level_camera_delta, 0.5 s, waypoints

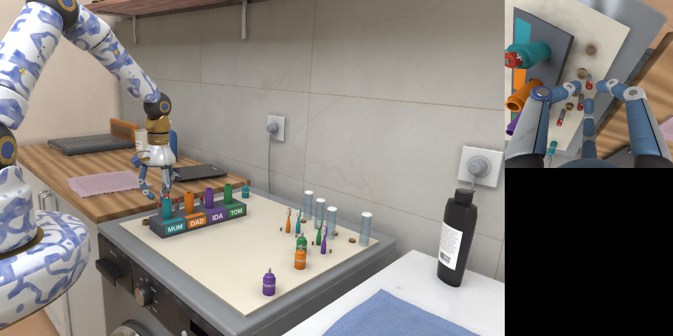R -252 364 1024, -1 100 -1, -56 1 83, 27, tips 0 -21 146, 19 11 146, -19 11 147. Base. Camera 441, 1 26 97, 100 -3 0

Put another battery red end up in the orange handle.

R501520499500500500501t500500500i500500500m500500500 B500500500
